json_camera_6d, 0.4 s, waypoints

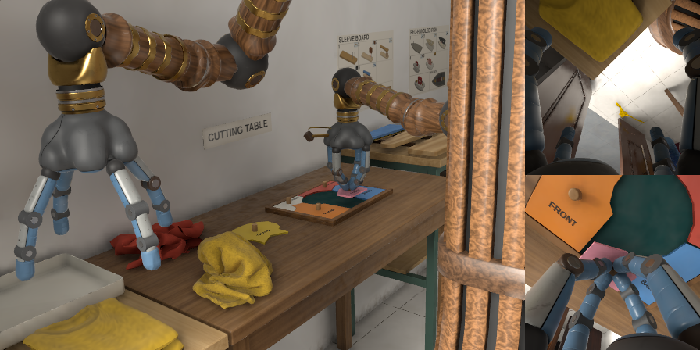R 244 24 1567, 6 96 26, 66 -24 71, 8, tips 0 -14 178, 15 0 178, 0 14 178, -12 -1 178. L -223 89 768, 6 96 26, 66 -23 72, 195, tips 0 110 179, 110 0 179, 0 -110 179, -110 0 179. Base. Camera 514, -6 -96 -26
{"right": {"position": [0.244, 0.024, 1.567], "rotation": [-0.749, -0.131, 0.650, 0.660, -0.235, 0.713], "gripper": 0.008, "thumb": [0.000, -0.014, 0.178], "index": [0.015, 0.000, 0.178], "middle": [0.000, 0.014, 0.178], "ring": [-0.012, -0.001, 0.178]}, "left": {"position": [-0.223, 0.089, 0.768], "rotation": [-0.750, -0.126, 0.649, 0.659, -0.233, 0.715], "gripper": 0.195, "thumb": [0.000, 0.110, 0.179], "index": [0.110, 0.000, 0.179], "middle": [0.000, -0.110, 0.179], "ring": [-0.110, 0.000, 0.179]}, "base": [0.000, 0.000, 0.000]}

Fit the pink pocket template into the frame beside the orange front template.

{"right": {"position": [0.243, 0.027, 1.567], "rotation": [-0.749, -0.131, 0.650, 0.660, -0.235, 0.713], "gripper": 0.000, "thumb": [0.000, -0.002, 0.170], "index": [-0.005, 0.001, 0.166], "middle": [0.000, -0.005, 0.166], "ring": [0.006, 0.000, 0.167]}, "left": {"position": [-0.223, 0.089, 0.768], "rotation": [-0.750, -0.127, 0.649, 0.659, -0.234, 0.715], "gripper": 0.195, "thumb": [0.000, 0.110, 0.179], "index": [0.110, 0.000, 0.179], "middle": [0.000, -0.110, 0.179], "ring": [-0.110, 0.000, 0.179]}, "base": [0.000, 0.000, 0.000]}
